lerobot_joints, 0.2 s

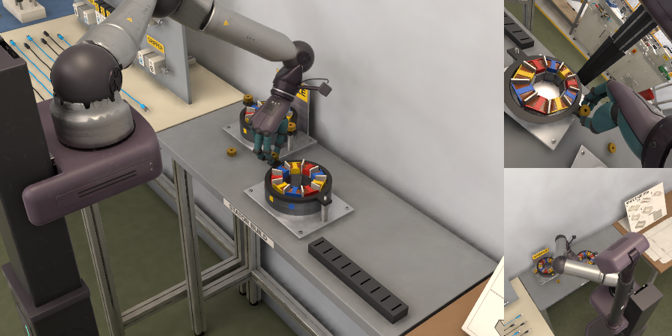R joints -40 87 -58 74 53 90 145, 489 42 937, 0 -1 -100, -98 -21 0, 16, tips 13 30 124, 24 62 126, 6 61 124, -10 43 56, -22 42 51. Torso joints 882. Base. Camera -268 -969 1806, 46 67 -58, 81 -58 -2
{"j1.pos": -40.5, "j2.pos": 86.7, "j3.pos": -58.1, "j4.pos": 73.7, "j5.pos": 53.1, "j6.pos": 89.8, "j7.pos": 145.4, "grip.pos": 17, "thumb_x.pos": 13.4, "thumb_y.pos": 29.9, "thumb_z.pos": 124.2, "index_x.pos": 24.5, "index_y.pos": 62.1, "index_z.pos": 125.5, "middle_x.pos": 6.0, "middle_y.pos": 60.6, "middle_z.pos": 124.3, "ring_x.pos": -10.3, "ring_y.pos": 43.1, "ring_z.pos": 56.1, "little_x.pos": -21.9, "little_y.pos": 41.6, "little_z.pos": 50.9, "t1.pos": 881.7, "forward.pos": 0.0, "left.pos": 0.0, "turn_left.pos": 0.0}

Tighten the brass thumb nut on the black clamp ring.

{"j1.pos": -35.3, "j2.pos": 86.0, "j3.pos": -56.8, "j4.pos": 72.9, "j5.pos": 59.5, "j6.pos": 93.7, "j7.pos": 157.5, "grip.pos": 2, "thumb_x.pos": 18.4, "thumb_y.pos": 44.1, "thumb_z.pos": 120.2, "index_x.pos": 22.6, "index_y.pos": 52.4, "index_z.pos": 122.5, "middle_x.pos": 5.7, "middle_y.pos": 57.4, "middle_z.pos": 123.6, "ring_x.pos": -10.4, "ring_y.pos": 43.4, "ring_z.pos": 55.9, "little_x.pos": -21.5, "little_y.pos": 41.5, "little_z.pos": 51.1, "t1.pos": 881.5, "forward.pos": 0.0, "left.pos": 0.0, "turn_left.pos": 0.0}
